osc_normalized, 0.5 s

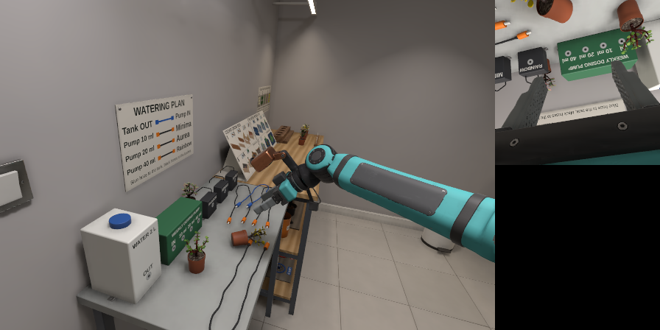R 355 -307 1044, 69 -22 -69, 31 95 0, 76. Camera 435 368 1420, -4 -93 -35, -100 2 6

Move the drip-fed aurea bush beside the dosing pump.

[0.021, -0.028, -0.057, 0.079, 0.171, -0.356, -0.38]
